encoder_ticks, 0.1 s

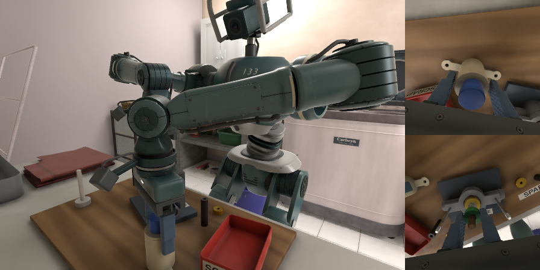R joints 102 14 -100 95 -79 82 -88, 424 7 930, 1 1 -100, -22 -98 -1, 26. L joints 95 30 -105 82 -83 79 -142, 526 149 869, -1 0 -100, -22 -97 1, 57. Torso joints 336. Base. Camera 714 437 1125, -70 -68 -23, -70 72 0
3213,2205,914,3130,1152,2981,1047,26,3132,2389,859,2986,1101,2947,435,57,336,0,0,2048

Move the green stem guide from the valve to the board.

3213,2205,914,3130,1152,2981,1047,0,3132,2388,858,2985,1101,2948,435,64,336,0,0,2048
